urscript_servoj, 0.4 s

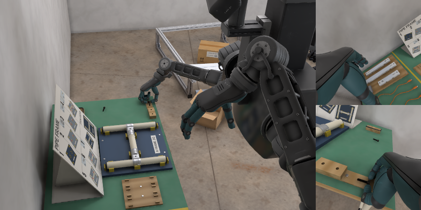R joints -25 35 46 81 80 -72 -41, 305 -627 759, 1 33 -94, 100 -2 0, 7, tips 18 31 106, 18 63 108, 6 43 74, -10 40 66. L joints 120 71 -56 135 108 -110 66, 293 245 1296, 0 0 -100, -100 0 0, 96, tips 15 12 123, 21 -106 124, 4 -106 125, -13 -107 122. Torso joints 338. Base. Camera 544 908 1848, -15 -80 -58, -99 17 2
servoj([-0.4353, 0.6142, 0.8012, 1.4125, 1.4035, -1.2585, -0.7228]) # right
rq_move(237) # right
set_thumb([0.018, 0.031, 0.106]) # right
set_index([0.018, 0.063, 0.108]) # right
set_middle([0.006, 0.043, 0.074]) # right
set_ring([-0.010, 0.040, 0.066]) # right
servoj([2.0895, 1.2456, -0.9726, 2.3569, 1.8914, -1.9279, 1.1586]) # left
rq_move(0) # left
set_thumb([0.015, 0.012, 0.123]) # left
set_index([0.021, -0.106, 0.124]) # left
set_middle([0.004, -0.106, 0.125]) # left
set_ring([-0.013, -0.107, 0.122]) # left
set_torso([0.338])
set_base([0.000, 0.000, 0.0000])

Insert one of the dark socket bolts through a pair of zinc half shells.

servoj([-0.4345, 0.6150, 0.8008, 1.4118, 1.4026, -1.2586, -0.7220]) # right
rq_move(249) # right
set_thumb([0.017, 0.036, 0.106]) # right
set_index([0.018, 0.057, 0.108]) # right
set_middle([0.006, 0.043, 0.073]) # right
